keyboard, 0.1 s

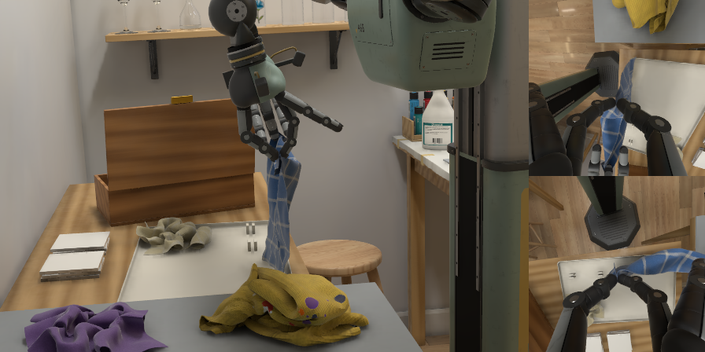R 5 256 1536, 25 97 0, 5 -1 -100, 0, tips 0 -8 144, 23 101 131, 0 9 146, -23 101 131. L 10 256 1350, 26 96 1, -96 26 -5, 0, tips 0 9 144, 23 -103 129, 0 -9 146, -23 -101 131. Base. Camera 511, -1 22 98, 100 5 0

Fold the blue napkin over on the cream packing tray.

-
